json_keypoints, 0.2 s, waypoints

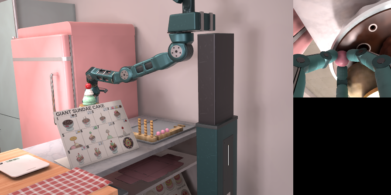R 733 62 190, 14 12 -98, -61 79 1, 18, tips 0 -17 152, 15 8 153, -16 9 152. Base. Camera -756 1314 563, 62 -76 -16, -78 -63 -4
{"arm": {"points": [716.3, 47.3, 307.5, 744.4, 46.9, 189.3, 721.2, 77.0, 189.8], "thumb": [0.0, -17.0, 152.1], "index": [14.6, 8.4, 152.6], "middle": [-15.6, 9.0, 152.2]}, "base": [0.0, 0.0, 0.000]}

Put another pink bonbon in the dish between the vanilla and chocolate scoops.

{"arm": {"points": [716.7, 47.0, 309.4, 743.8, 47.2, 191.1, 721.8, 75.8, 191.7], "thumb": [0.0, -17.1, 151.5], "index": [14.6, 7.9, 152.1], "middle": [-15.6, 8.5, 151.7]}, "base": [0.2, 0.0, 0.000]}
